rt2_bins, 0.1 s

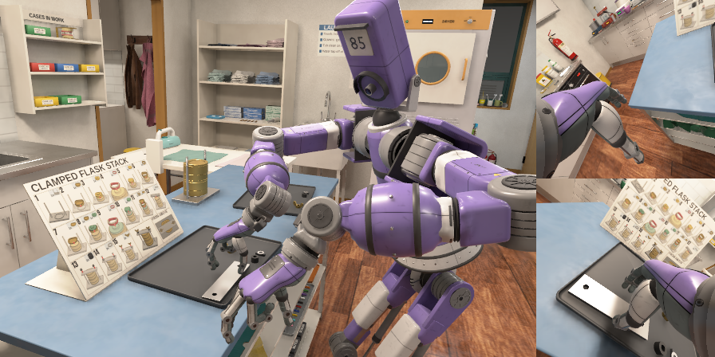R 501 84 49, 1 -1 -100, 89 -45 1, 56, tips 15 12 124, 24 82 125, 6 82 125, -10 40 66. L 464 394 104, 0 0 -100, -98 -21 0, 96, tips 15 9 124, 24 -102 125, 6 -102 125, -10 -40 66. Base. Camera 557 950 536, -17 -95 -28, -99 16 4

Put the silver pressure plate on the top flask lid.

0 128 128 126 128 128 128 113 128 130 128 128 127 128 128 127 128 128 128 128 128 128 128 128 128 128 0 128 128 128 128 128 128 128 128 128 128 128 128 128 128 128
